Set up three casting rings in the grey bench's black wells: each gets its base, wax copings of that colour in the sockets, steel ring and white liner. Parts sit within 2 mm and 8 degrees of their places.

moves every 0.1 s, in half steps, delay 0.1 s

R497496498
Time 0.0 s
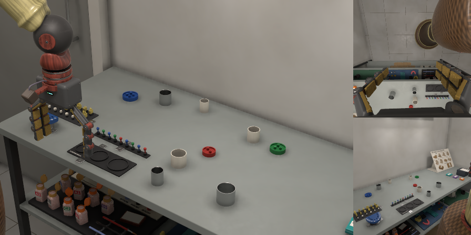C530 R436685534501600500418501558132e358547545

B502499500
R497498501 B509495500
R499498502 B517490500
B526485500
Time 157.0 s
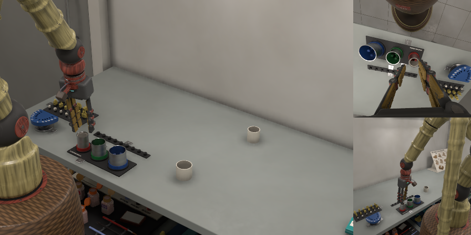C530 R430739652505599514407500537040e396592581

R601494511
R609498512497500501500
R610498510497500501500
R610498510496500500500
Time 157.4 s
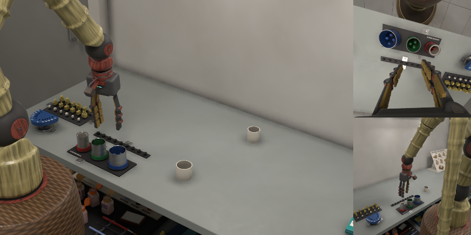C530 R452739655503599511407499537059e406594590

R610498510
R609498512498502499500
R609498512498502499500
R609498512497500498500
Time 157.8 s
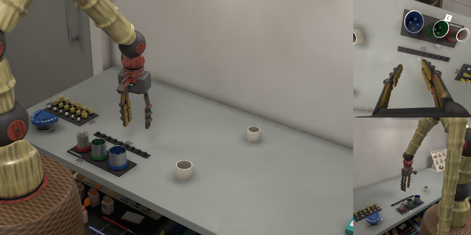C530 R475739658502600509407499537059e419598597

R610496510497500498500
R609498512496500500500
R609498512
R609498512498500499500
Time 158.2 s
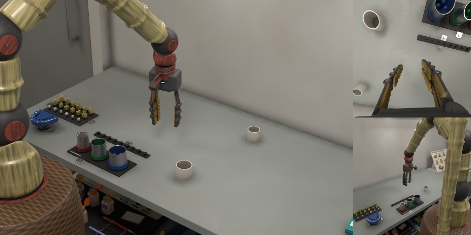C530 R498739660501600506407499537059e433605604

R608496511498500499500
R607496512497500498500
R607498512497500498500
R608498513
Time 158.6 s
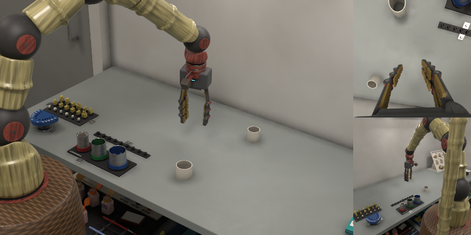C530 R521739663501600504407499537059e448613609

R608498511498500499500
R607496512498500499500
R607496512498500499500
R606498514497500498500
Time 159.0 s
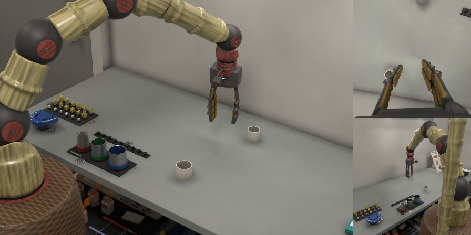C530 R544739666500600502407499537059e463626613

R602502512
R587514510498500499500
R566524507
R535530504498500499500
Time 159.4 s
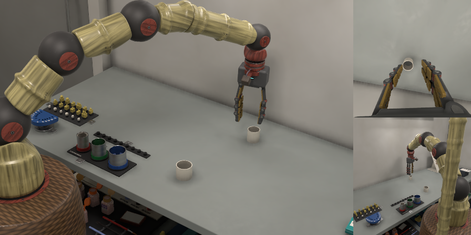C530 R564742668499600500407499537059e476643617

R511526502
R497514501
hold
hold
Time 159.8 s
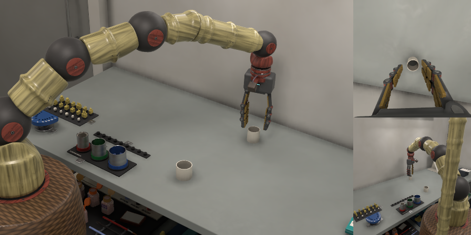C530 R566746668499600500407500537059e478647618

hold
hold
hold
R495494501
R493494500
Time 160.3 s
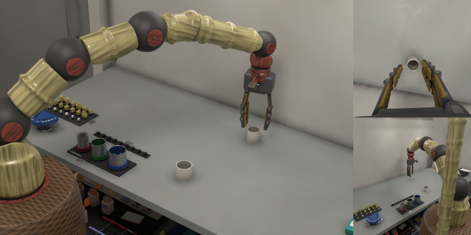C530 R566746668500600500407500537059e477647618

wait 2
R496496500
hold
R496498500
R496504500
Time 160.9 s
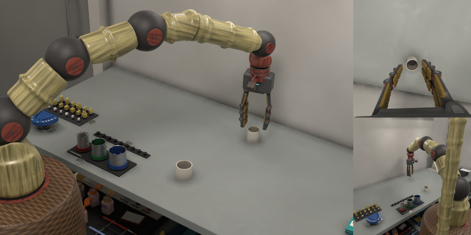C530 R565746668500600500407500537059e477647618

R494512499
R494514499
R497510498
hold
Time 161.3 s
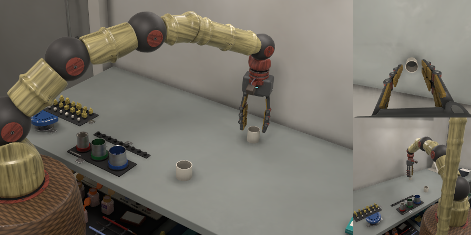C530 R565749668499600500407500537059e477648618

hold
R496494500501500498475
R496496500
hold
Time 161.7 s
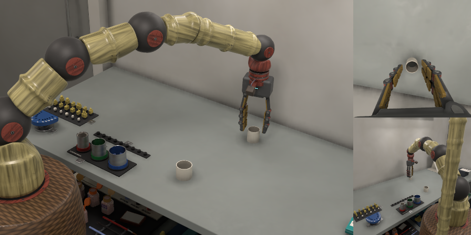C530 R565750668500600500407500537059e477648618

hold
hold
hold
hold
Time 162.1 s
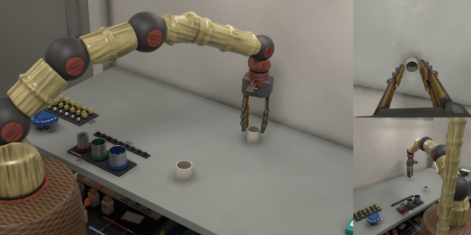C530 R565750668500600500407500537040e477648618

hold
hold
hold
R498484499
R496468500
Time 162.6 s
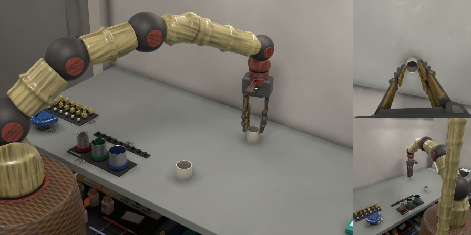C530 R565750668500600500407500537039e477648618

R488446497
R472430493
R444426488
R417436483
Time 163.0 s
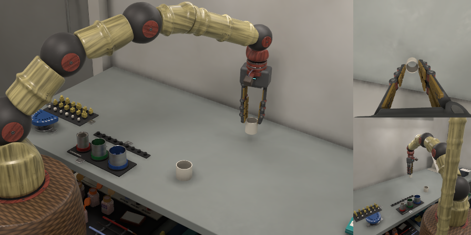C530 R562739668501600501407500537039e474641617

R398456476
R392470475
R389484476
R390492477
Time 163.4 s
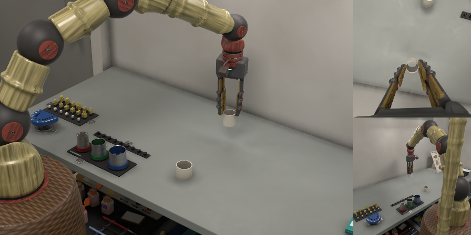C530 R541731663501600501407501537039e460621612

R389496476
R387496475
R387496475
R389496476
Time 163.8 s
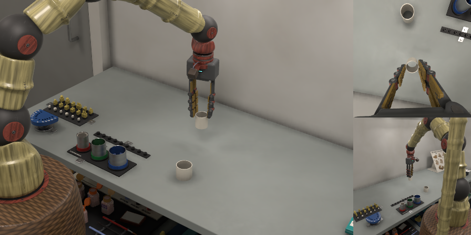C530 R515730658501600501407501537039e441606605

R388498477
R389498476
R389496476
R389496476
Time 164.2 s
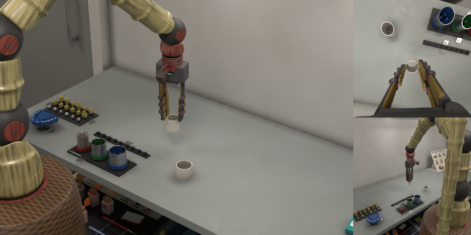C530 R494731653501600501407501537039e430600600

R390496474
R390498474
R392496475
R392496475
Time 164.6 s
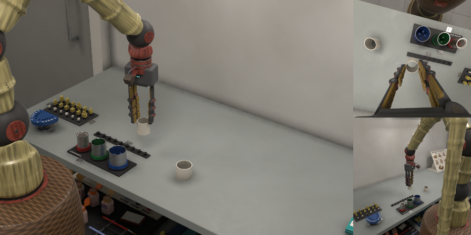C530 R468730648501600501407501537039e412593591

R392496475
R393498476
R404498478e456494465
R419500480e467498469
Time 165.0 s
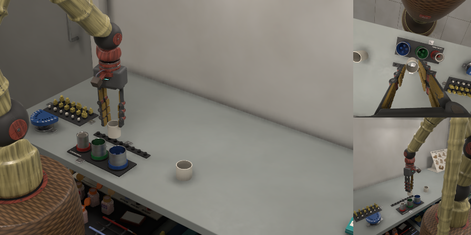C530 R448731644501600500407501537039e402591584

R445506486e483502485
R472510493e497504501
R490508497e505504508
R498502499e504502505
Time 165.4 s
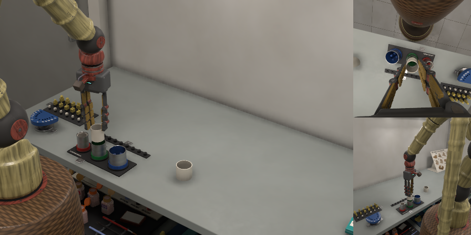C530 R438732641500600500407500537039e397590579

R501496498500500500500e502500504
R499496497e502502504
Re502502504
hold
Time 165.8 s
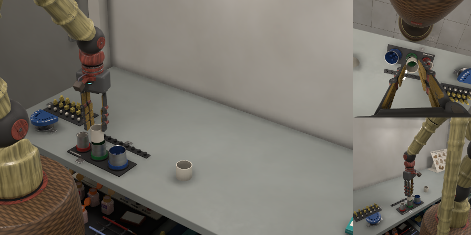C530 R438733642500600500407500537039e397591579

hold
R504498498
R505498496
hold
hold
